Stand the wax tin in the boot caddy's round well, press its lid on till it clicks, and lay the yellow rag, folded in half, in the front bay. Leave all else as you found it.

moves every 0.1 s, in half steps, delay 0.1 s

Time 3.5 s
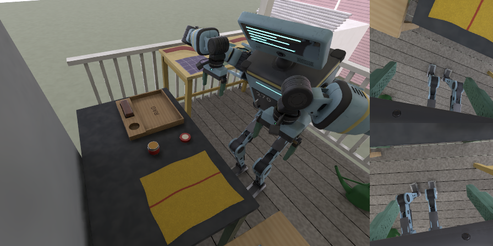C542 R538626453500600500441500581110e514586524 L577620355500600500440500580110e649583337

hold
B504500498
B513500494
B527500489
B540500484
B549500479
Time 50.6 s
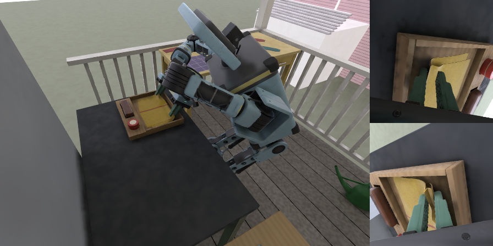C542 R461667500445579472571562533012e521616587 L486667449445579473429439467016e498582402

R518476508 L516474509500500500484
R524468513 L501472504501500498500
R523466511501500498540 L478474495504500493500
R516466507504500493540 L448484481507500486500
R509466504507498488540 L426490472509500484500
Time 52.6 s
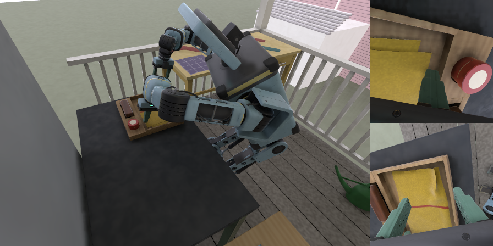C542 R467642503477597489587526543070e512600579 L451667437469594485416466458000e495592377

L498510499
L500510500
L500512500
L500512500
L500510500
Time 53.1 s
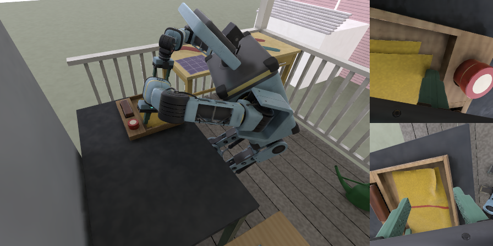C542 R467642503476597489587526543070e512600579 L451670436469594485416466458000e495594377

L500510500
L500500500
hold
hold
hold
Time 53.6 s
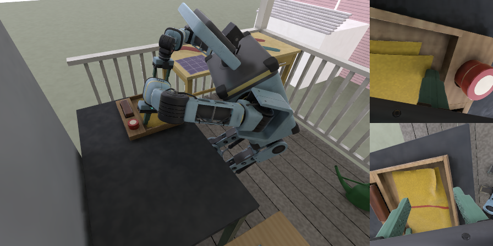C542 R467642503476597489587526543070e512600579 L451670436469594485416466458000e495594377

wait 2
L504502499
L510502498
L516502496
L518502496
L518502498
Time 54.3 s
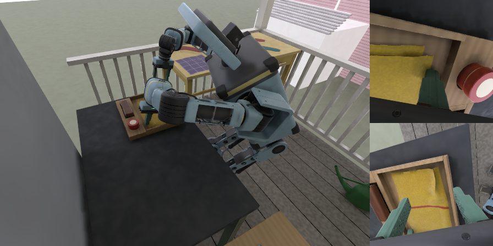C542 R467642503476597489587526543070e512600579 L453671436469594485416466458000e495594376

L516502498
L510498498
L504494499
L500484500
L500478500
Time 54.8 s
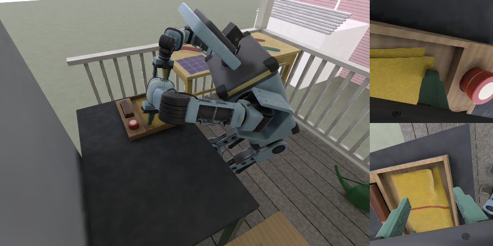C542 R467642503476597489587526543070e512600579 L456670436469594485416466458000e495593375

L500484500
hold
hold
hold
L507476504
L516452509500500500540
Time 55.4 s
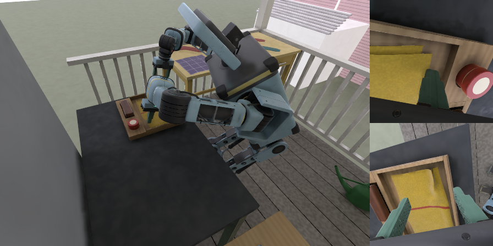C542 R467642503476597489587526543070e512600579 L456667435469594485416466458000e496591374

L526434514500500498540
L534428521501500494540
L538428524502500491540e514460509
L536434524504500491540e514462509
L529446520504500493540
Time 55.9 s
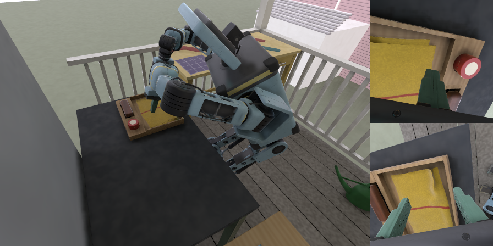C542 R467642503476597489587526543070e512600579 L463652439472595486415469458000e499582375

L522460513503500495540
L512480507501500496536
L503494503500500498500
hold
hold
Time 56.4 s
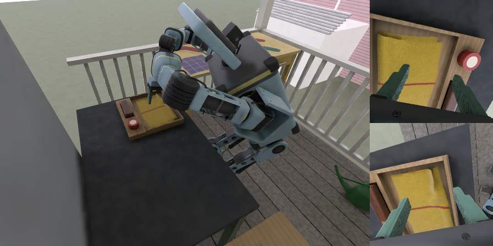C542 R467642503476597489587526543070e512600579 L469641443477597488413474457070e501578376

hold
hold
L500500500
hold
hold
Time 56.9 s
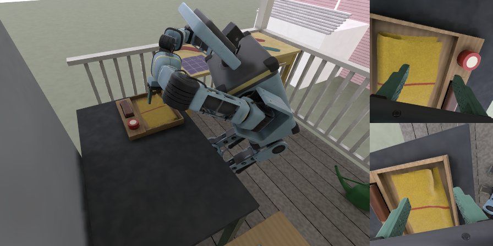C542 R467642503476597489587526543070e512600579 L468641443477597488413474457070e501578376

hold
hold
hold
hold
hold
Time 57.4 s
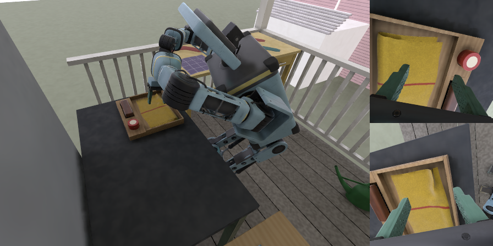C542 R467642503476597489587526543070e512600579 L468641443477597488413474457070e501578376

done
